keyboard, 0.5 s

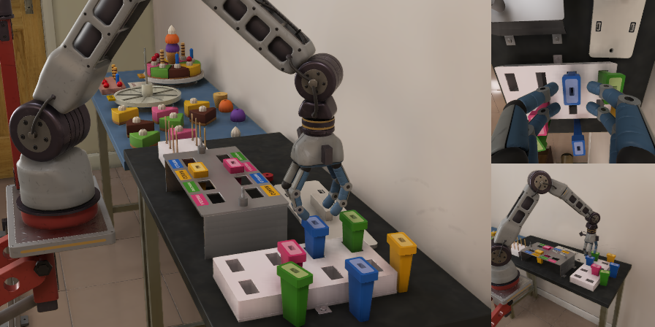R 127 565 1283, 0 100 0, 95 0 30, 43, tips 18 -30 146, 18 29 147, -18 29 147, -18 -29 147. Camera 698, 0 35 94, 100 1 0

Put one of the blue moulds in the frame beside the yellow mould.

> f9 s2
